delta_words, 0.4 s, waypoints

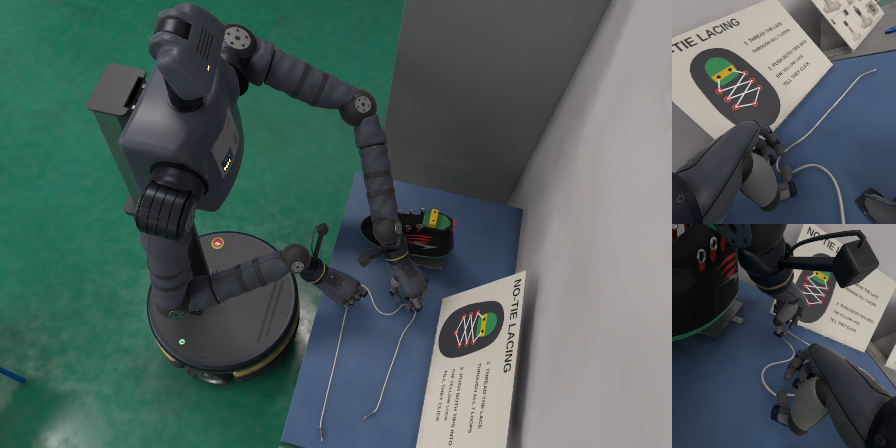R 96 1621 698, 23 97 11, 87 -15 -46, 7, tips 18 31 107, 18 63 108, 6 43 74, -10 41 66, -21 39 59. L 236 1615 659, -3 96 -26, -69 17 70, 7, tips 17 -31 106, 18 -63 108, 6 -43 74, -10 -40 66, -22 -39 59. Base. Camera 1637, 3 87 49, 100 -4 0

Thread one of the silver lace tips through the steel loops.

R left 12 up 41 near 96 tipnear 3 cw 9 tipright 6 close 2t499501499i500499501m500500500r500500500l500499500 L left 10 up 118 away 36 tipnear 6 ccw 3 tipright 5 close 2t500499501i500501501m499499500r500500500l501500500 B500500500
